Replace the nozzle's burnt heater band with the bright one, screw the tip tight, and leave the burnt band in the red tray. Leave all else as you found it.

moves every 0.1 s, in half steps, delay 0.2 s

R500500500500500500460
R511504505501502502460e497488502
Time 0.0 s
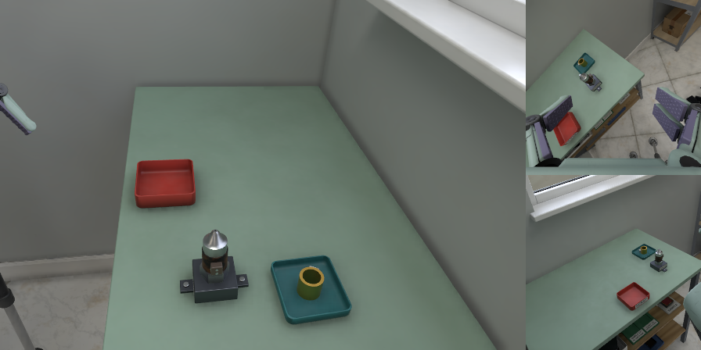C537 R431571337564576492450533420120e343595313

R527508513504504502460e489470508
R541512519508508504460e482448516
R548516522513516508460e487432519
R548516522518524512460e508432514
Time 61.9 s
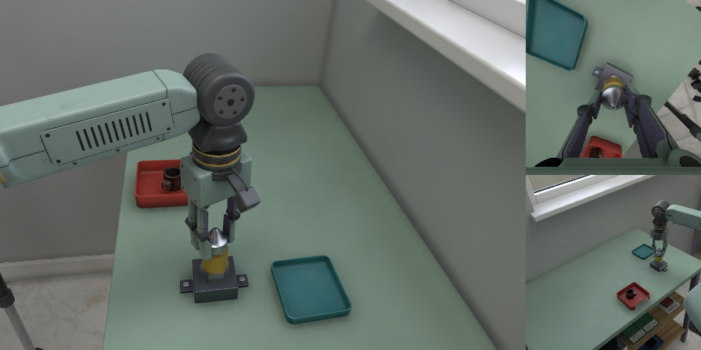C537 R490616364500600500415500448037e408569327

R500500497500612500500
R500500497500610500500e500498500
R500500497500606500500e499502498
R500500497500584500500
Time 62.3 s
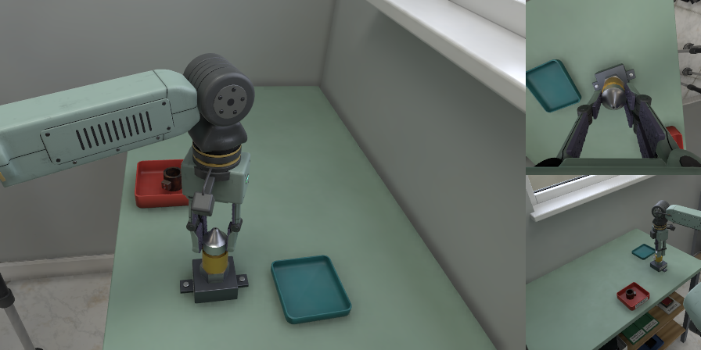C537 R490616364500600500406500534037e408568327

R499502498500554500500
R499502498500526500500
R499502498500510500500
hold
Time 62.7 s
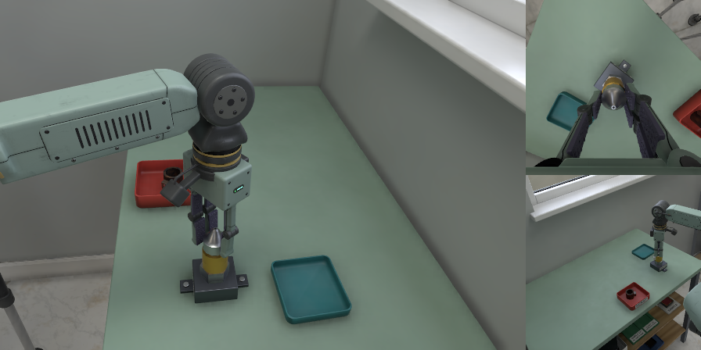C537 R490616363500600500428500570037e408567327

hold
R500500500
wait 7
R500500500500500500511
hold
hold
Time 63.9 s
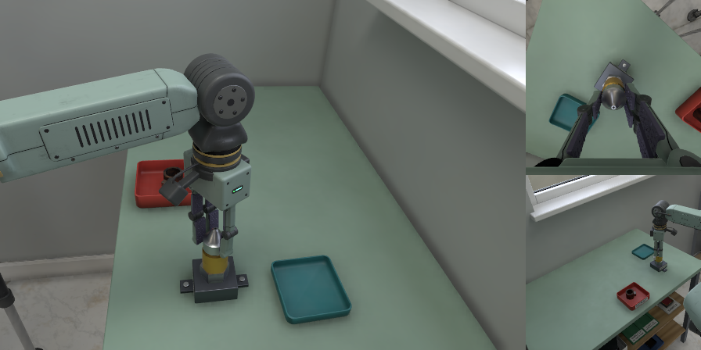C537 R490616363500600500430500571037e408567327

hold
R500500500500496500500
R500500500500482500500
R500500500500462500500
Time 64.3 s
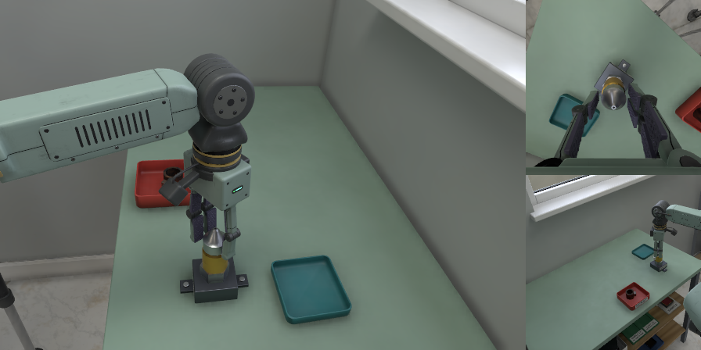C537 R490616363500600500430500571048e408567327

R500500500500432500500
R500500500500406500500
R500500500498396501500
R500500500500390500500
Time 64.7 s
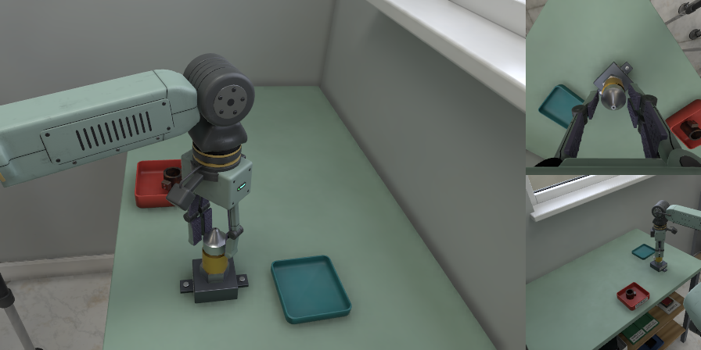C537 R490616363500600500413500548048e408569327

R500500500500392500500
R500500500500390500500
R500500500498392501500e511532495
R500502500500392500500e503512498
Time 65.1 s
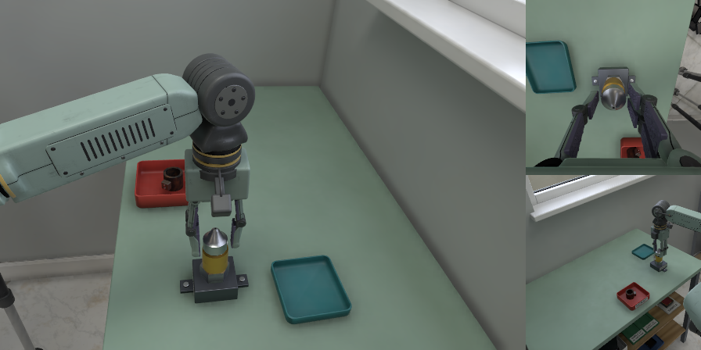C537 R490616363500600500406500465048e411576325

R500502500500392500500e497498500
R500498500500394500500
R500500500500392500500e500500500
R500502500500390500500e497496500
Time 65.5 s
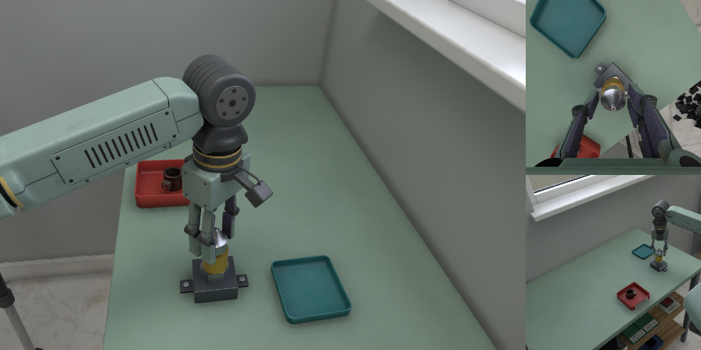C537 R490616363500600500449500414048e411577325

R498500501499390498500
R498498501500390500500e500498500
R500500500498392501500e498494501
R502500499498392501500
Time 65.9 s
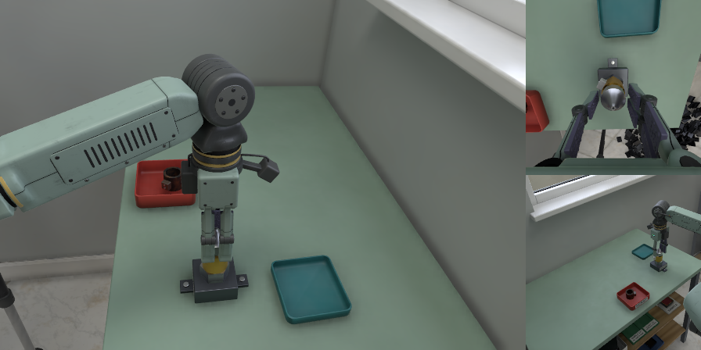C537 R490616363500600500526500403048e411578324

R500500500500392500500e500500500
R500500500500392500500e498494501
R500500500500390500500
R500500500500390500500e500500500
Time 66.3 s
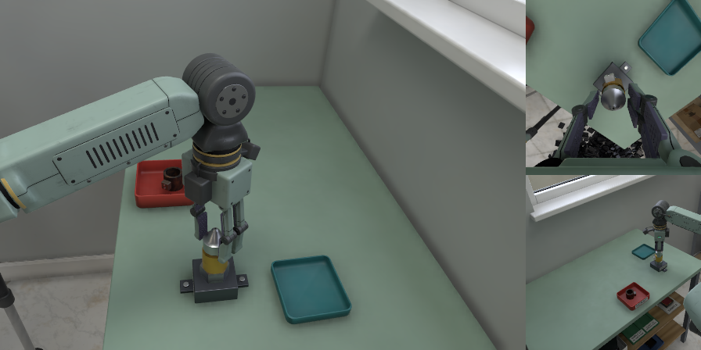C537 R490616364500600500586500448048e412578325

R502502499500390500500e498494501
R499500498498392501500
R498500501500392500500e500500500
R501500502500390500500e498494501
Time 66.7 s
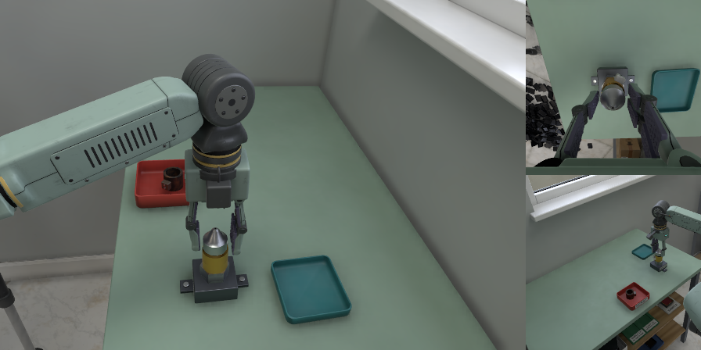C537 R490616363500600500594500534048e411578324

R500498500500390500500
R500500500498398501500e503502500
R500502500500424500500e497488502
R500500500500450500500
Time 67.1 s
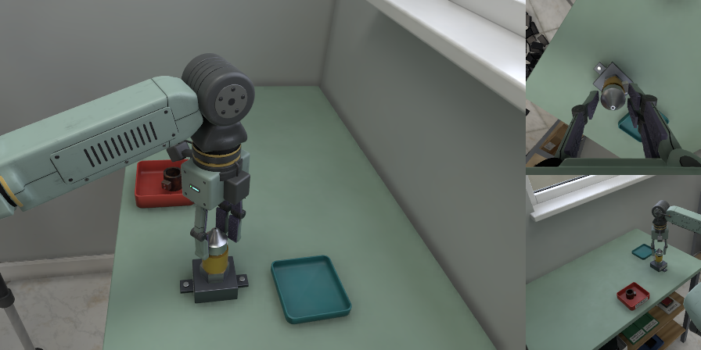C537 R490616364500600500543500590048e412578324

R499498498500476500500
hold
R500500500500500500500
hold
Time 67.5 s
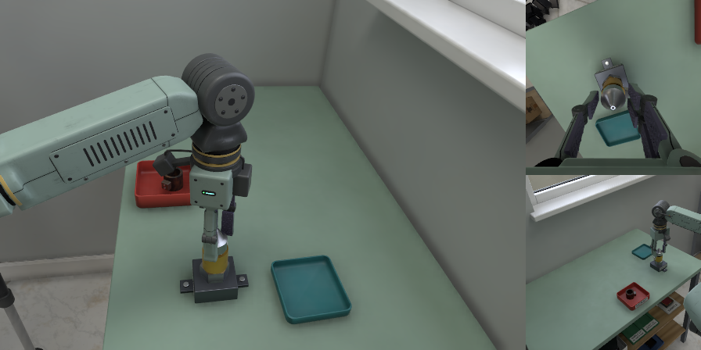C537 R490616363500600500513500599048e411577325

R500500500500500500460
R500500500500500500460
R500500500500500500460
R500500500500500500460
R500500500500500500463
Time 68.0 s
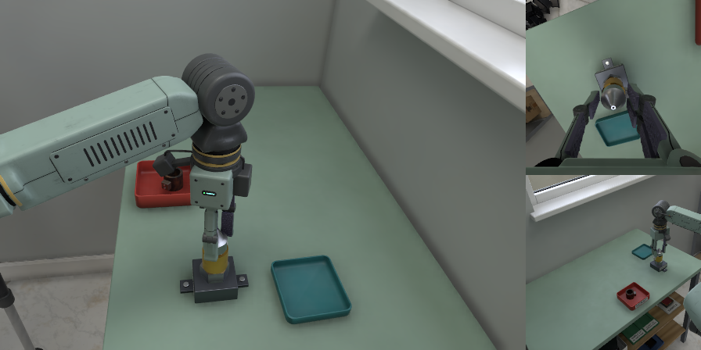C537 R490616363500600500512500599042e411577325

hold
hold
hold
R500500500500504500500
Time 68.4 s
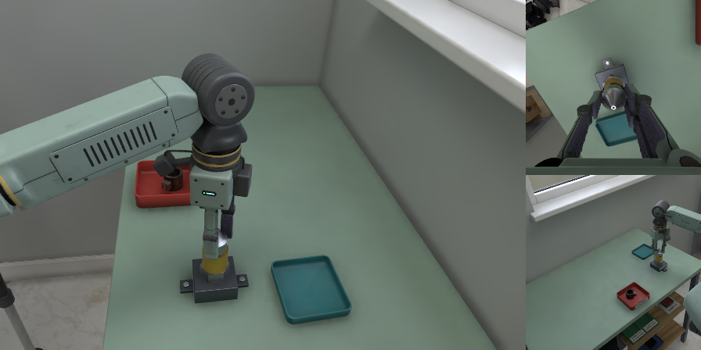C537 R490616363500600500512500599037e411577325

R500502500500518500500
R500502500500538500500
R500502500500568500500
R500502500500592500500
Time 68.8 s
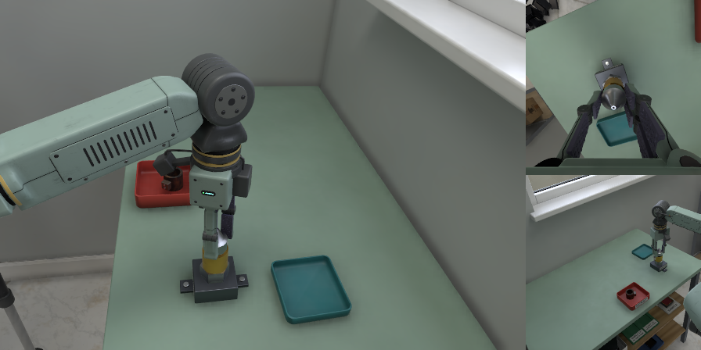C537 R490616363500600500521500598036e411576325

R500502500500606500500e489468508
R500502500500610500500
R500502500500610500500
R501502502502610499500e496494501
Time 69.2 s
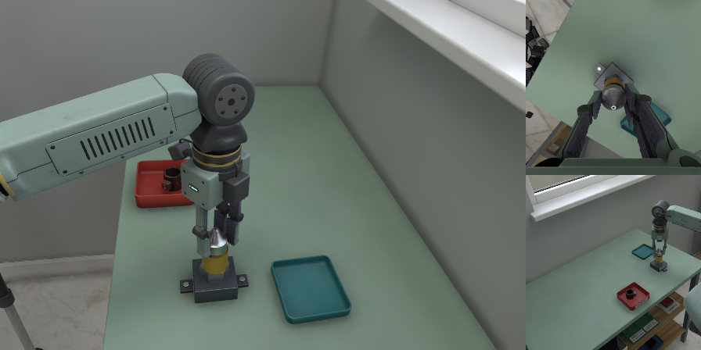C537 R490616363500600500576500565036e409570326

R501502502502610499500
R501502502499608498500e500506497
R500502500499610498500e500506497
R502500499500608497500e498504497
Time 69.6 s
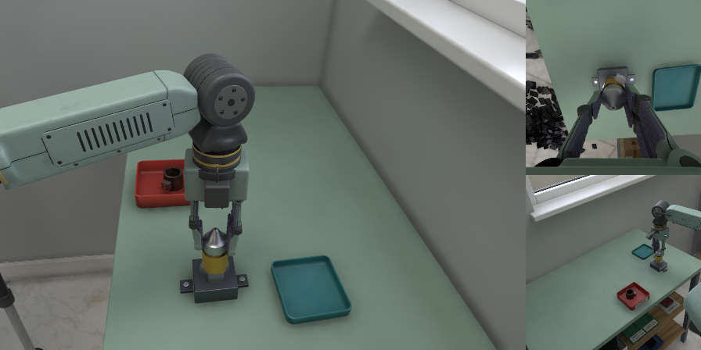C537 R490616363500600500600500491036e408569327

R502500499500608497500e498504497
R502500499500608497500
R502500499499610498500e497498500
R502500499499608498500e499500498
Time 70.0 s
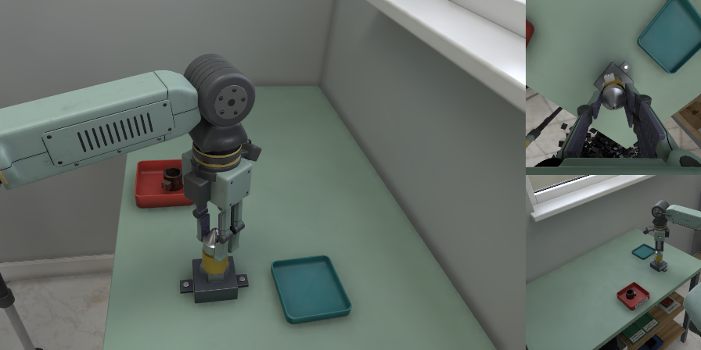C537 R490616363500600500564500423036e408569327

R502500499499610498500e499500498
R502500499499610498500e500502500
R502500499499610498500
R500500500499608498500e502504499
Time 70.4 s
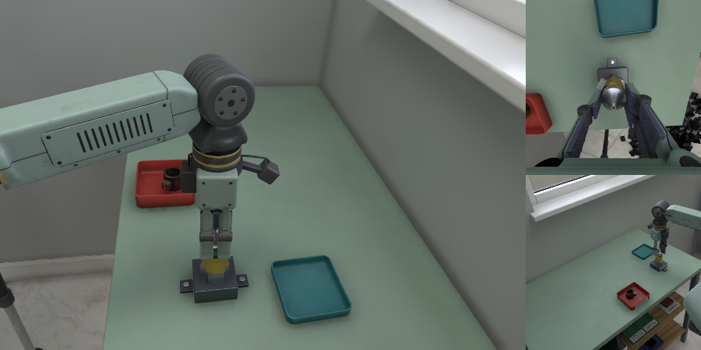C537 R490616364500600500501500400036e408569327

R500500500499610498500
R500500500500610500500e498496501
R500500500500610500500e500500500
R500500500500608500500
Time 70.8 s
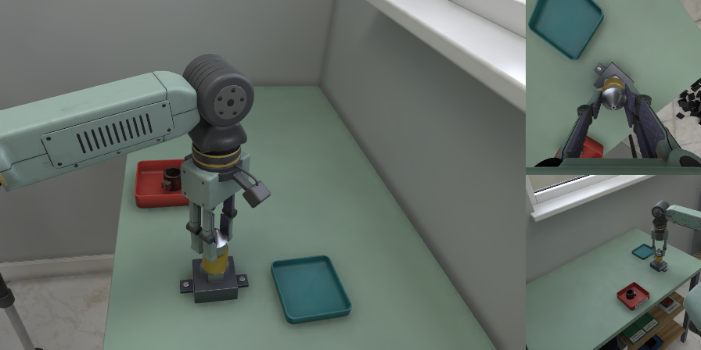C537 R490616364500600500431500428036e408569327

R500500500500610500500e502504499
R500500500500608500500
R500500500500608500500e495488504
R500500500500604500500
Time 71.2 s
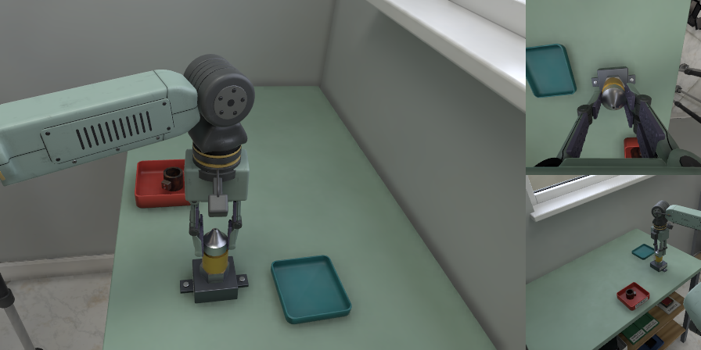C537 R490616363500600500400500499036e408568327

R500500500500578500500
R500500500500550500500e497498500
R500500500500524500500
hold
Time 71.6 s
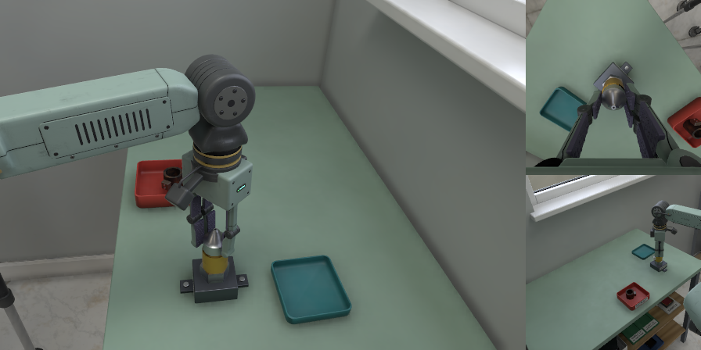C537 R490616363500600500425500566036e407565328

hold
R500500500500500500511
hold
hold
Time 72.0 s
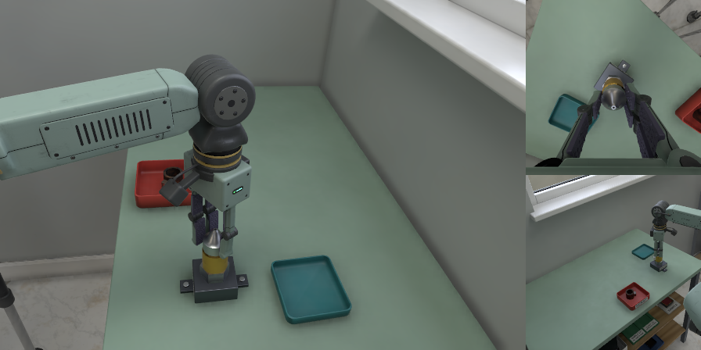C537 R490616363500600500429500571036e407566328

hold
R500500500500498500500
R500500500500484500500
R500500500500462500500
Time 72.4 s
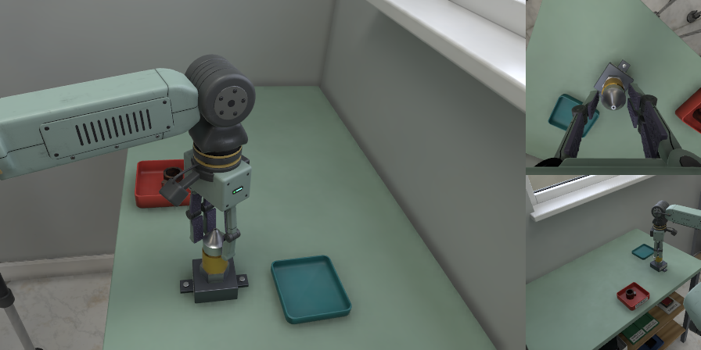C537 R490616363500600500429500571048e407566328

R498502501500432500500
R498502501500406500500
R500500500500394500500
R500500500500390500500e510536490
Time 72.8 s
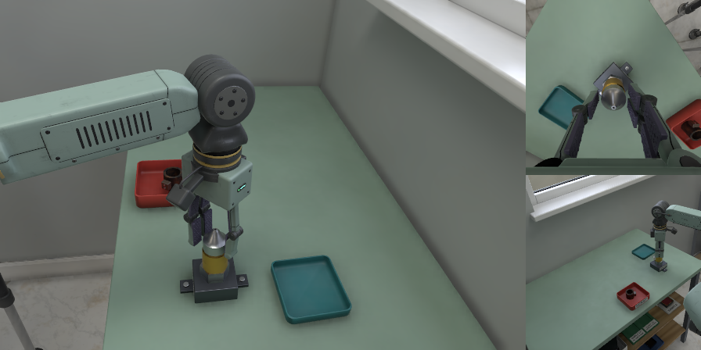C537 R490617363500600500413500549048e408568327

R500500500500390500500
R500500500500392500500
R500500500500392500500
R500500500500394500500
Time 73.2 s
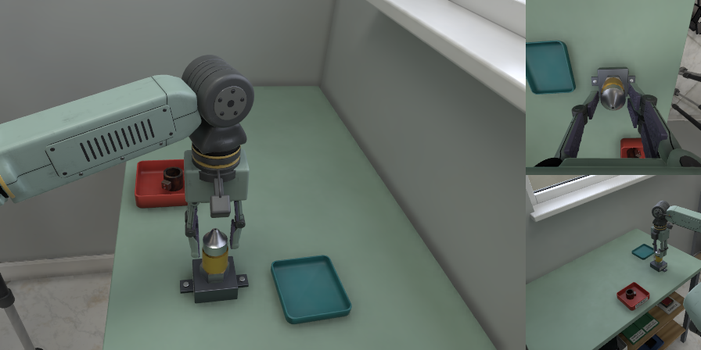C537 R490617363500600500403500474048e410575325

R500500500498394501500e503502500
R500500500500390500500
R500500500500390500500e502506499
R500502500500390500500e496492501
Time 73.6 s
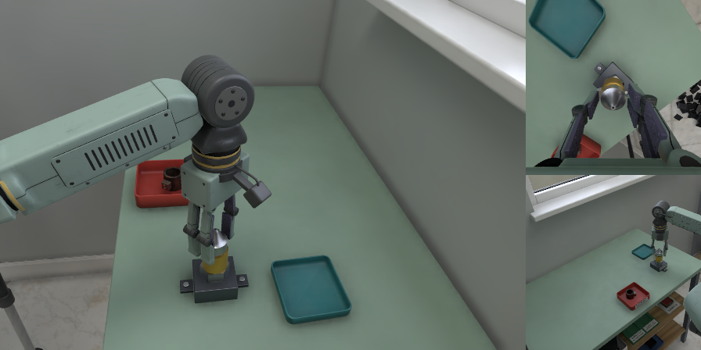C537 R490617363500600500449500414048e411578324

R500500500499390498500
R500498500500392500500
R500500500500392500500e498496501
R502502499498390501500
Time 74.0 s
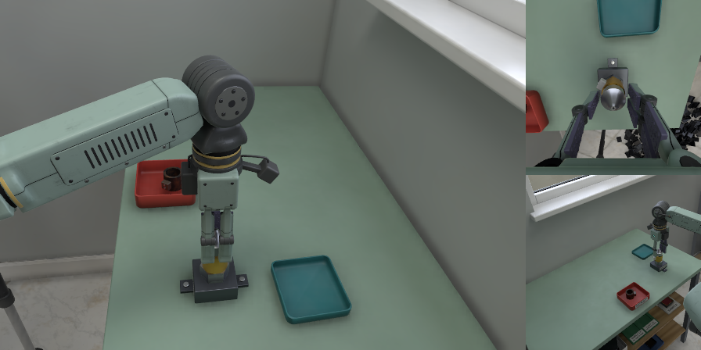C537 R490616363501600500525500403048e411578324

R500498500498390501500e503504500
R500500500500392500500e498494501
R500500500500390500500
R498500501500394500500e502506499
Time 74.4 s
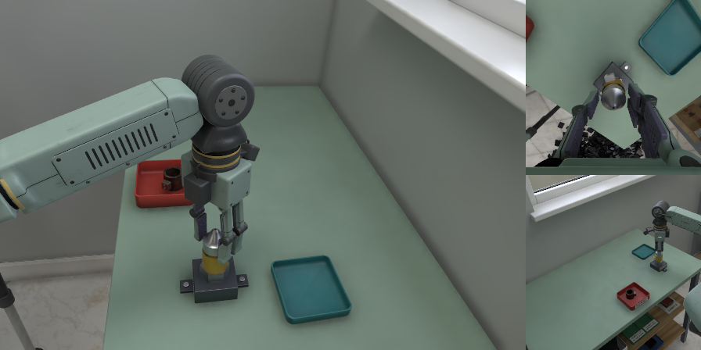C537 R490616363500600500586500449048e412579324

R501500502500392500500e498494501
R502500499500392500500
R499498498500392500500e502504499
R500500500500390500500e498494501
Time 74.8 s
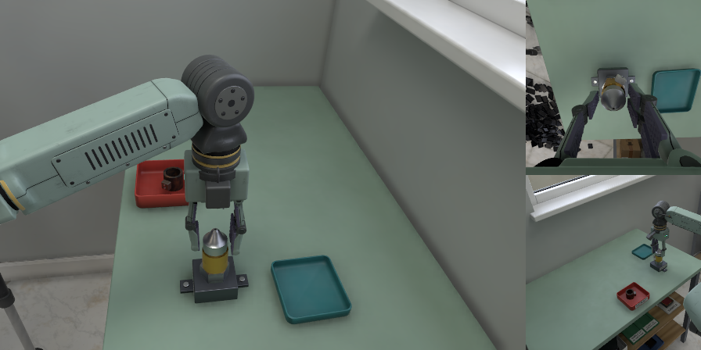C537 R490617364500600500597500525048e411578324

R500502500498392501500
R500500500498398501500
R500500500500422500500
R500500500500448500500
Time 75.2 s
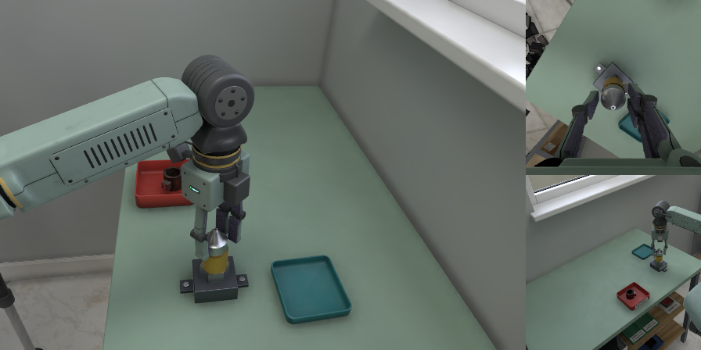C537 R489616363500600500543500590048e412579324

R498500501500476500500
hold
hold
R500500500500500500460
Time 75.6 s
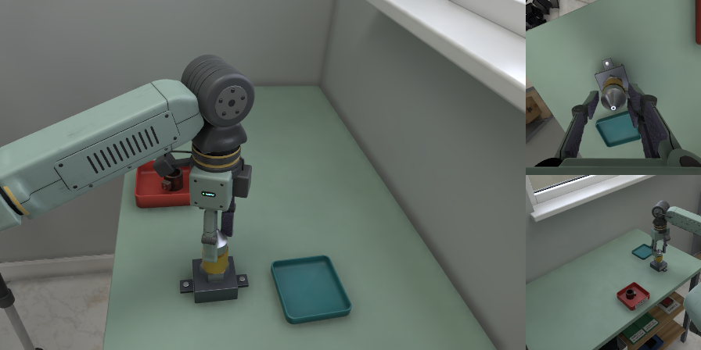C537 R490616363500600500513500599048e412581324

R500500500500500500460
R500500500500500500460
R500500500500500500460
R500500500500500500463
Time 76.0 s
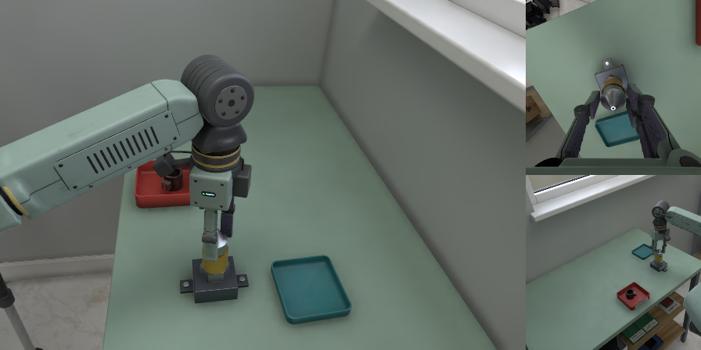C537 R489616363500600500512500599040e412581324

hold
hold
hold
hold
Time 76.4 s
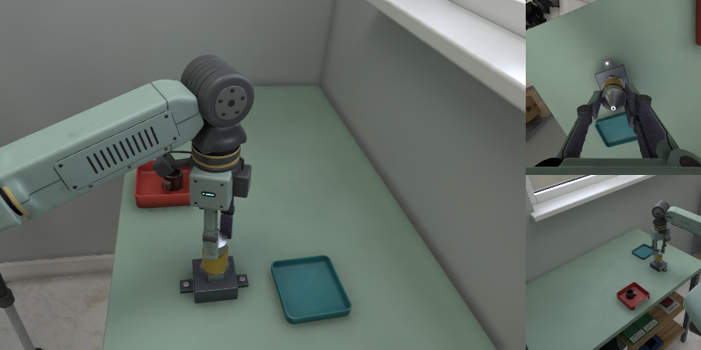C537 R489616363500600500512500599037e412581324

R500500500500510500500e498490501
R500502500500526500500
R500502500500554500500
R500502500500582500500
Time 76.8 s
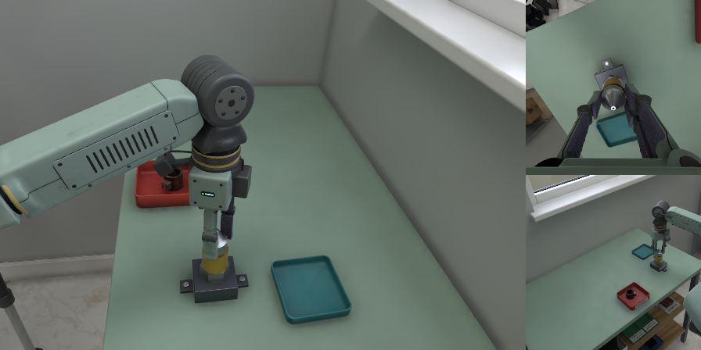C537 R489616363500600500517500599037e412580324

R500502500500600500500
R500502500500608500500
R500502500500608500500
R500502500500610500500
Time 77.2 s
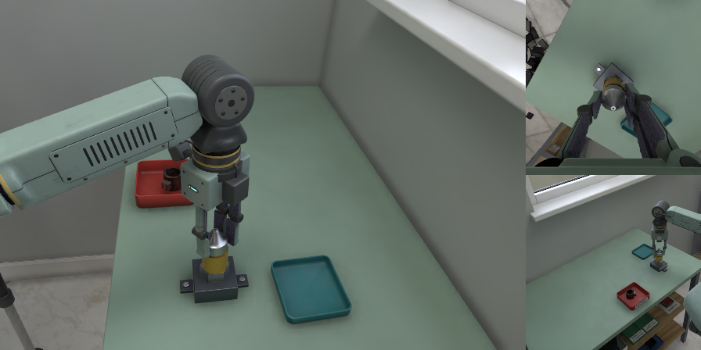C537 R490617364500600500570500572036e411577325

R500502500500608500500
R500500500500608500500
R500500500500610500500e494490502
R500500500499608498500
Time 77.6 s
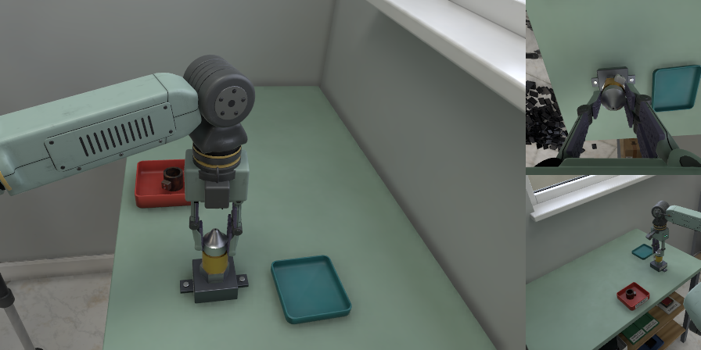C537 R490617364500600500600500501036e409571326

R500500500499608498500e498506497
R500500500500608500500
R499500498500610500500e496494501
R499500498502608499500e498504497
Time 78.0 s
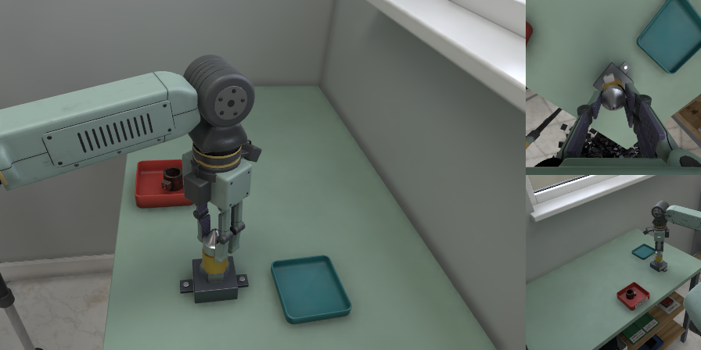C537 R490617364500600500571500430037e408569327

R500500500500608500500
R500500500500610500500e502506499
R498500501500610500500e500504497
R498500501502608499500e500506497
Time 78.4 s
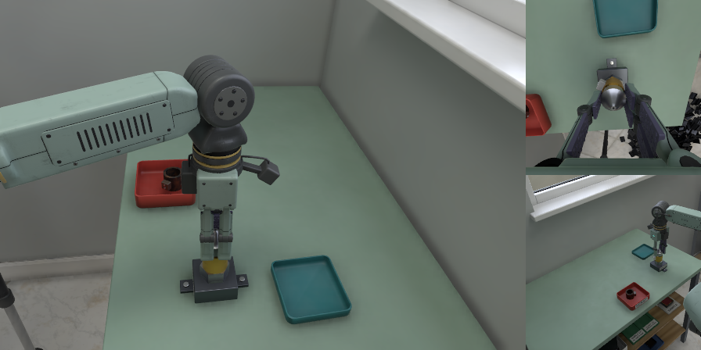C537 R490617363500600500501500400036e408569327

R498500501502608499500e499502498
R498500501502608499500
R498500501502608499500e499502498
R498500501502608499500e498504497
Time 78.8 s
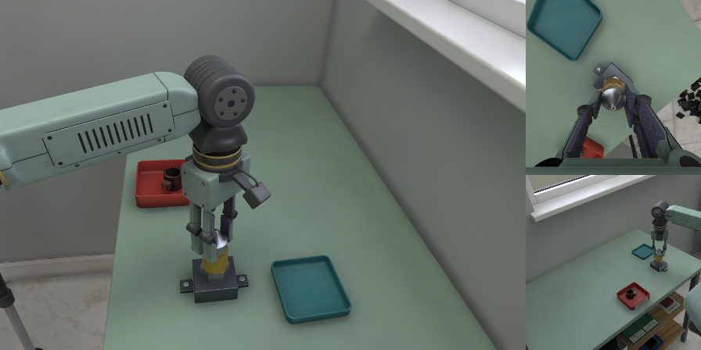C537 R490617363500600499430500428036e408569327

R498500501502610499500e499506496
R498500501502608499500e498504497
R500500500500608497500
R500500500500610497500
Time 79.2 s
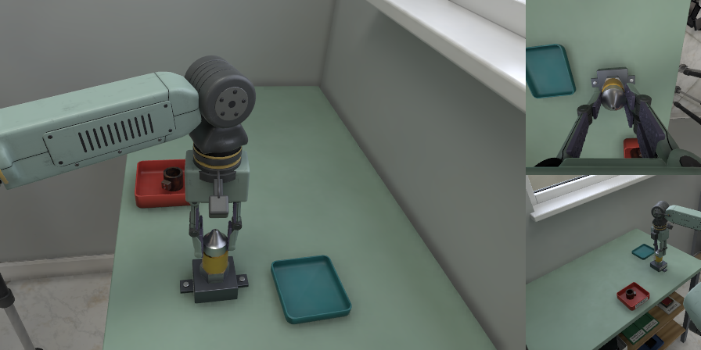C537 R490617363499600500400499508036e409569327

R500500500500592497500
R501500502499566498500e494484505
R501500502499536498500
hold
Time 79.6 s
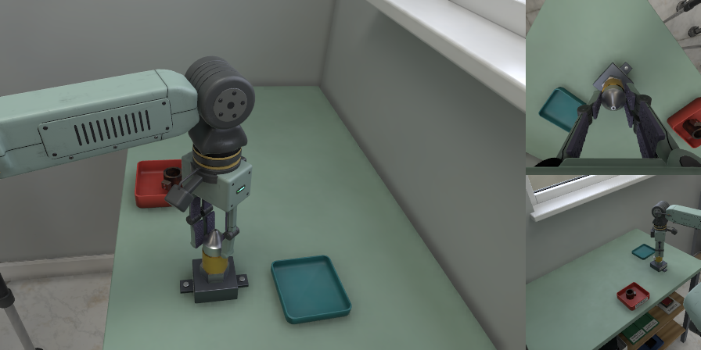C537 R490617363500600500422499563036e407565328

hold
R500500500499500498511
hold
hold
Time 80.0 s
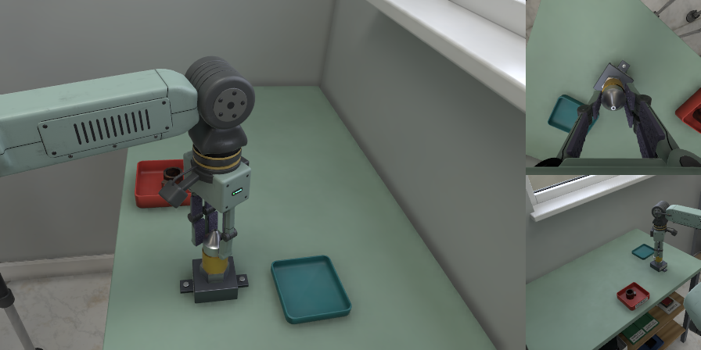C537 R490617363500600500429499571036e407564328

R500500500
hold
R500500500500490500500
R502500499500474500500
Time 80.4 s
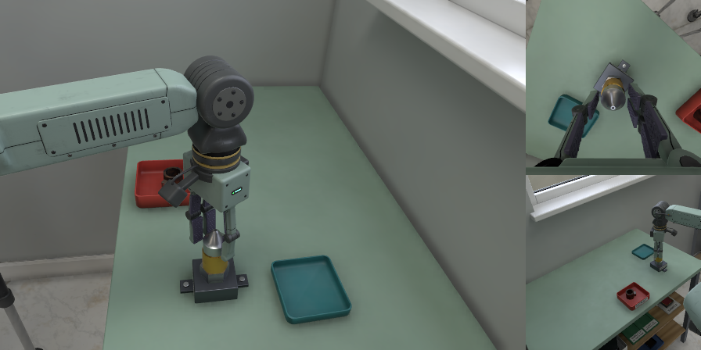C537 R490617364500600500429500571048e407564328

R502500499500448500500
R502500499500418500500
R500500500500398500500
R500500500500392500500
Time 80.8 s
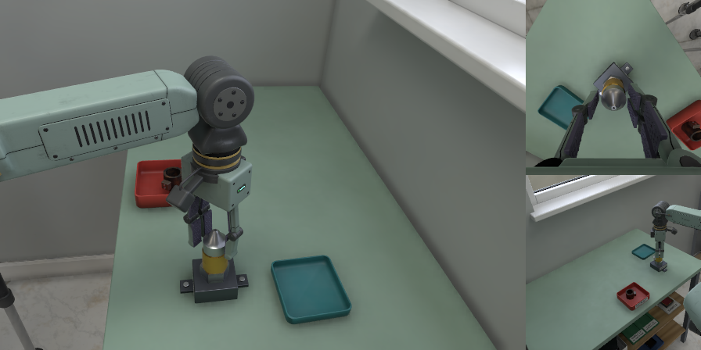C537 R490617363500600500413500549048e407566328

R500500500500390500500
R500500500498392501500
R500502500498392501500
R501502502500392500500e513534493
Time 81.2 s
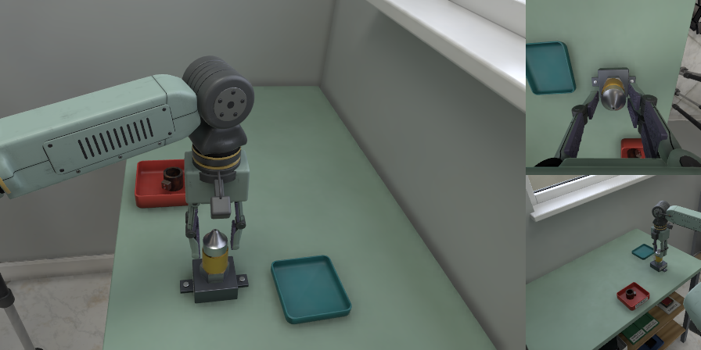C537 R490617363500600500403500475048e409572326

R500500500500392500500
R500500500500390500500e503514498
R498500501500392500500e498496501
R500500500500390500500
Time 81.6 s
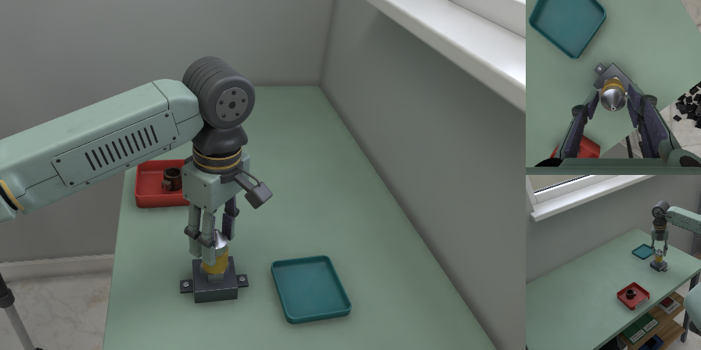C537 R490617363500600500457500410048e411578324

R500500500500392500500e500498500
R500502500500390500500e498494501
R500500500500392500500
R500500500498392501500e500500500
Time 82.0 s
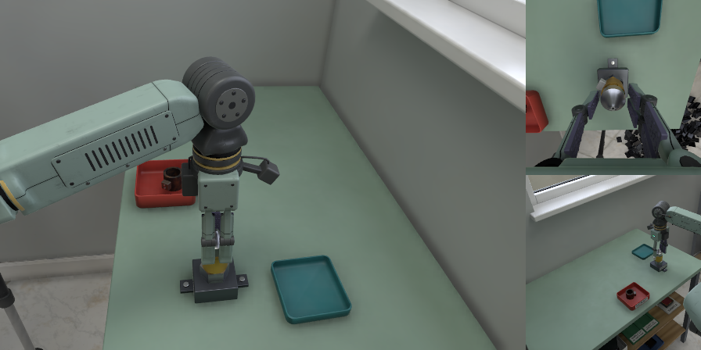C537 R490617363500600500535500406048e411578324

R500500500500392500500e498492501
R500498500500394500500
R500500500500392500500e500502500
R500502500500392500500e498494501
